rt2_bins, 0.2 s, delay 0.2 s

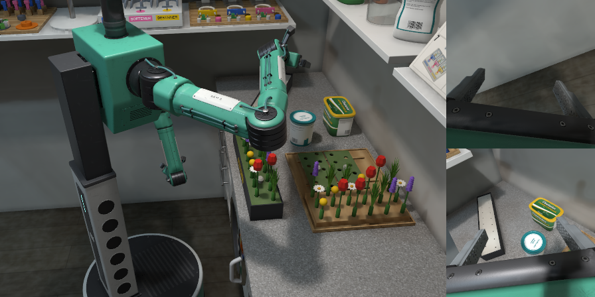R 606 -279 1322, 81 37 -46, 41 -91 -1, 110. L 331 286 586, 24 86 -44, 59 -49 -64, 110. Base. Camera -416 -1364 1939, 45 69 -56, 83 -56 -2

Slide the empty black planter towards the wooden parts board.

0 128 128 128 128 128 128 0 128 128 128 128 128 128 0 144 133 147
